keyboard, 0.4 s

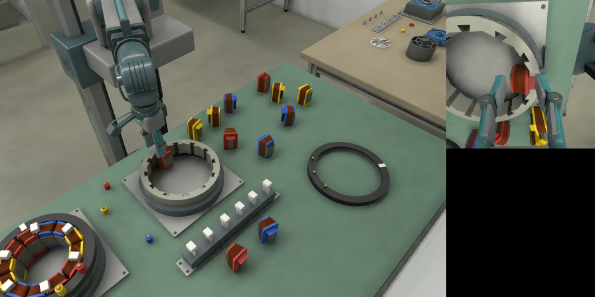R -192 657 630, 0 100 0, -69 0 73, 41. Base. Camera 767, -1 73 69, 100 1 0

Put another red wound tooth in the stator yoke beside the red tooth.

> r18
